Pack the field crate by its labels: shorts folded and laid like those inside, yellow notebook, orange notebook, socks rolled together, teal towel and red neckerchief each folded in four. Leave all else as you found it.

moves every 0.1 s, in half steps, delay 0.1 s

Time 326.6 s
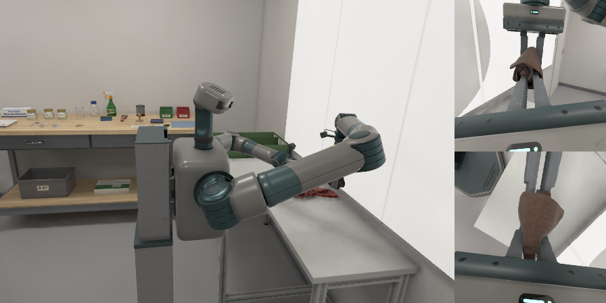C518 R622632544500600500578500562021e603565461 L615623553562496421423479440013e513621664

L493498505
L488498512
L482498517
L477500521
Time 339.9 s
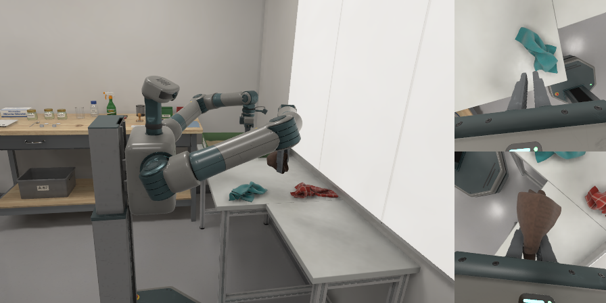C518 R573632581500600500578500562021e553564498 L536626650500600500502500400013e469577698

B500520501
B500527502
B501533502
B501538502
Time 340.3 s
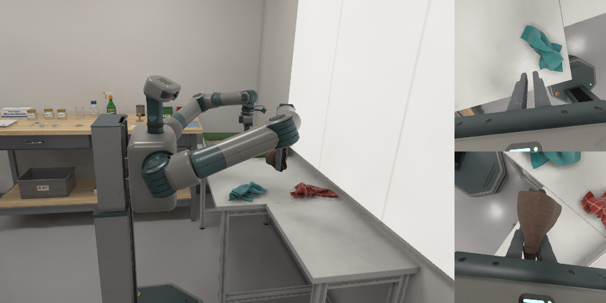C518 R571631590500600500578500562021e552564507 L535626658500600500503500400013e467577706

B501543502
B502549503
B502553504
L498498500 B502557504
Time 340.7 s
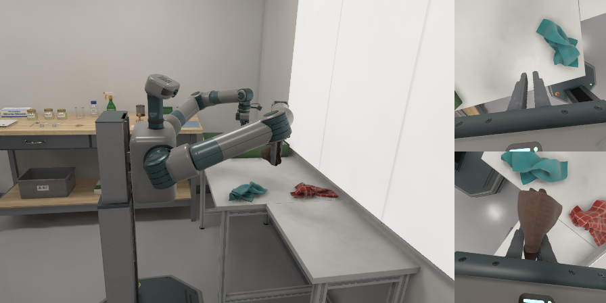C518 R568632608500600500578500563021e549564526 L531626677500600500503500400013e462577724

B502561504
B502565504
B502567504
B502569504
